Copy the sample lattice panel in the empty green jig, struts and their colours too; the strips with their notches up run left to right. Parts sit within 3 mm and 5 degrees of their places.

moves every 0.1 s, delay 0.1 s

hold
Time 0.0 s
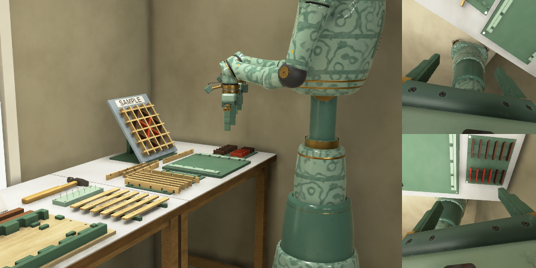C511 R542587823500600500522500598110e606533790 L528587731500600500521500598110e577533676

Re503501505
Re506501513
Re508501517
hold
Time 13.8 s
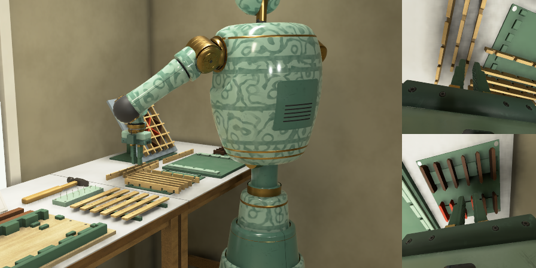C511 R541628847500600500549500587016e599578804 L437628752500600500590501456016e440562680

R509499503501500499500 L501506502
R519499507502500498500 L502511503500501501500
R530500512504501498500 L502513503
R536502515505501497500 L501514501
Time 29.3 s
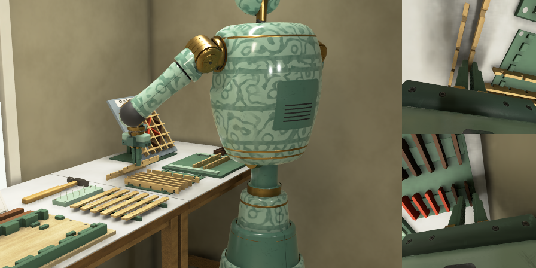C511 R558631854505600508549491586016e611578803 L436629764499600501587502451006e443567692

L535483515
L543491519e510510521
L545496521
L546499520
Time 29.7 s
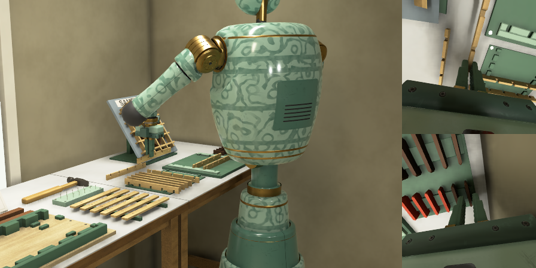C511 R558631854505600508549491586016e611579803 L454624772499600501587501451006e446570699

L545499520
L544499519
L544499520
L545500520
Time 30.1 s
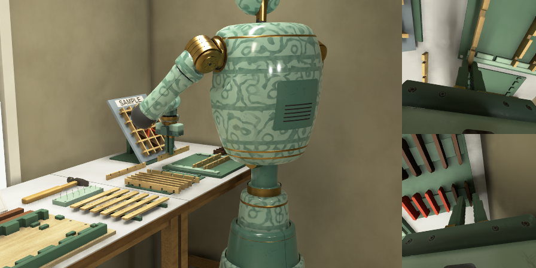C511 R558631854505600508549491586016e611578803 L473624781499600501587501451006e453574711

L545501519e525509527
L542504518
L536510515
L522514510
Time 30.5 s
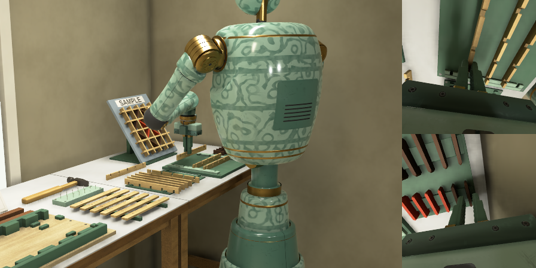C511 R558631854505600508549491586016e611578803 L489626788499600500587501451006e461576719

L509515503
L501510500
hold
hold
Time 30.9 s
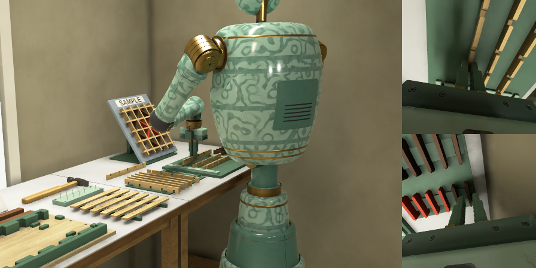C511 R558631854505600508549491586016e611578803 L493631790499600501587501451006e466578722

hold
hold
L500500499
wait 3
L499501499498500501500
L498502499496501502500
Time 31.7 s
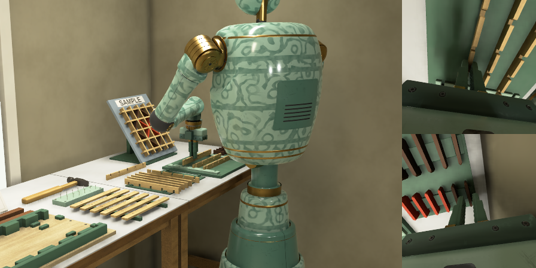C511 R558631854505600508549491586016e611578803 L493631790499600500587501451006e466578722

L500503501
L501504502
L501504501501500500500
L501505499503500499500
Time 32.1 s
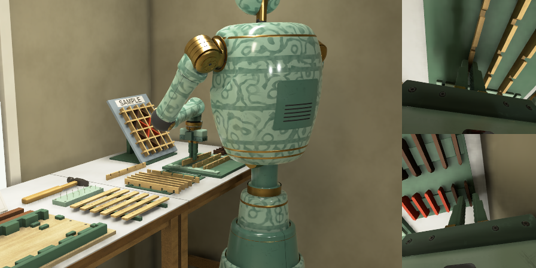C511 R558631854505600508549491586016e611578803 L492633790498600497587501450006e467578724

L500505499
L500504499501500499500
L500503499
hold
